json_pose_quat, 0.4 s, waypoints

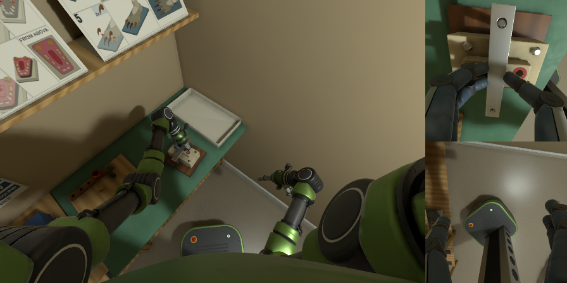R 326 -332 107, 6 -4 -100, -54 -84 0, 126, tips 0 -75 146, 12 74 147, -12 74 147. L 574 117 118, 0 1 -100, -59 -81 -1, 19, tips 0 18 145, 12 -17 147, -12 -17 146. Base. Camera 101 -6 970, 50 -5 -86, -9 -100 0
{"right": {"position": [0.326, -0.332, 0.107], "rotation": [0.010, 0.959, -0.280, 0.032], "gripper": 0.126, "thumb": [0.000, -0.075, 0.146], "index": [0.012, 0.074, 0.147], "middle": [-0.012, 0.074, 0.147]}, "left": {"position": [0.574, 0.117, 0.118], "rotation": [0.004, -0.950, 0.312, 0.001], "gripper": 0.019, "thumb": [0.000, 0.018, 0.145], "index": [0.012, -0.017, 0.147], "middle": [-0.012, -0.017, 0.146]}, "base": [0.000, 0.000, 0.000]}

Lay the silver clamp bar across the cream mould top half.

{"left": {"position": [0.575, 0.118, 0.113], "gripper": 0.004, "thumb": [0.000, 0.004, 0.139], "index": [0.012, -0.004, 0.142], "middle": [-0.012, -0.004, 0.142]}}
